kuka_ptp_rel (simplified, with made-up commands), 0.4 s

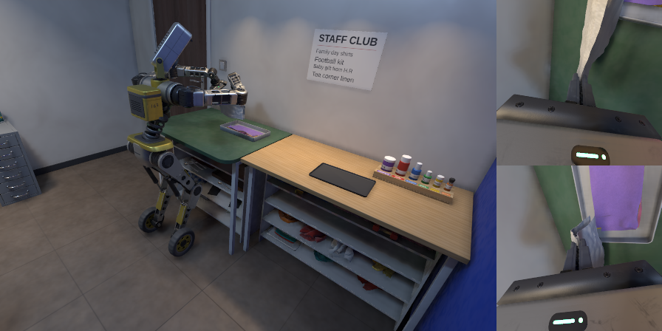R joints 89 34 -77 87 67 -87 -36, 586 -165 991, 44 -3 -90, -90 4 -44, 2. L joints 100 15 -95 74 -102 77 -31, 596 41 991, 44 -2 -90, -90 4 -44, 2. Torso joints 368. Base. Camera -845 -1287 1451, 72 51 -47, 61 -79 6

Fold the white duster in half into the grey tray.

R: PTP_REL {A1 -2.54, A2 11.11, A3 1.57, A4 5.61, A5 -3.65, A6 6.39, A7 -4.31}
R: GRIP(0.0)
L: PTP_REL {A1 -0.39, A2 -10.40, A3 -1.33, A4 -5.49, A5 -6.16, A6 -3.02, A7 6.63}
L: GRIP(0.0)
